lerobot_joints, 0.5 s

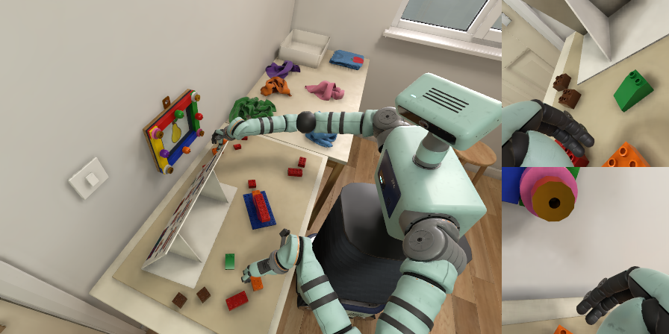R joints 75 33 -41 51 48 -86 119, 761 -259 59, 29 18 -94, 53 -85 0, 41, tips 13 13 105, 18 66 105, 3 66 106. L joints 47 70 -41 125 71 -107 117, 505 283 60, 0 0 -100, -92 -39 0, 42, tips 13 -12 104, 18 -66 105, 3 -66 105. Torso joints 165. Base. Camera 539 528 868, 4 -65 -76, -99 -14 6
{"right_j1.pos": 75.1, "right_j2.pos": 33.0, "right_j3.pos": -41.4, "right_j4.pos": 51.1, "right_j5.pos": 47.8, "right_j6.pos": -86.0, "right_j7.pos": 119.4, "right_grip.pos": 50, "right_thumb_x.pos": 12.7, "right_thumb_y.pos": 12.8, "right_thumb_z.pos": 104.8, "right_index_x.pos": 17.6, "right_index_y.pos": 65.8, "right_index_z.pos": 104.9, "right_middle_x.pos": 3.3, "right_middle_y.pos": 66.0, "right_middle_z.pos": 105.6, "left_j1.pos": 47.5, "left_j2.pos": 69.6, "left_j3.pos": -40.6, "left_j4.pos": 125.1, "left_j5.pos": 70.6, "left_j6.pos": -106.7, "left_j7.pos": 116.9, "left_grip.pos": 52, "left_thumb_x.pos": 12.9, "left_thumb_y.pos": -12.0, "left_thumb_z.pos": 104.3, "left_index_x.pos": 17.9, "left_index_y.pos": -66.1, "left_index_z.pos": 105.0, "left_middle_x.pos": 3.3, "left_middle_y.pos": -66.3, "left_middle_z.pos": 104.8, "t1.pos": 165.4, "forward.pos": 0.0, "left.pos": 0.0, "turn_left.pos": 0.0}

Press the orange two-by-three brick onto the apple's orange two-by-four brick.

{"right_j1.pos": 74.4, "right_j2.pos": 30.9, "right_j3.pos": -42.7, "right_j4.pos": 46.7, "right_j5.pos": 44.9, "right_j6.pos": -80.7, "right_j7.pos": 118.4, "right_grip.pos": 49, "right_thumb_x.pos": 12.8, "right_thumb_y.pos": 14.3, "right_thumb_z.pos": 104.8, "right_index_x.pos": 17.6, "right_index_y.pos": 64.8, "right_index_z.pos": 105.4, "right_middle_x.pos": 3.3, "right_middle_y.pos": 64.5, "right_middle_z.pos": 105.6, "left_j1.pos": 47.5, "left_j2.pos": 69.6, "left_j3.pos": -40.6, "left_j4.pos": 125.2, "left_j5.pos": 70.6, "left_j6.pos": -106.7, "left_j7.pos": 116.9, "left_grip.pos": 51, "left_thumb_x.pos": 13.1, "left_thumb_y.pos": -12.0, "left_thumb_z.pos": 104.3, "left_index_x.pos": 17.9, "left_index_y.pos": -66.8, "left_index_z.pos": 105.0, "left_middle_x.pos": 3.3, "left_middle_y.pos": -66.4, "left_middle_z.pos": 104.8, "t1.pos": 165.3, "forward.pos": 0.0, "left.pos": 0.0, "turn_left.pos": 0.0}
